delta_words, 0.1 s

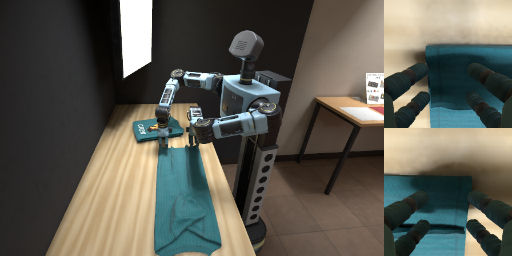R -149 730 1093, 0 100 0, -13 0 99, 41, tips 18 -28 131, 19 29 131, -19 29 132, -19 -29 131. L 35 730 1116, 0 100 0, 13 0 -99, 41, tips 19 28 131, 19 -29 131, -19 -29 131, -19 29 131. Base. Camera 778, 2 48 88, 100 -4 0

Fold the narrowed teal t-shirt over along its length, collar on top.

R right 1 down 13 near 4 close 1t500499500i500500500m500500500r500500500 L right 1 down 14 near 4 tipright 1 close 1t500501500i500499500m500499500r500500500 B500500500
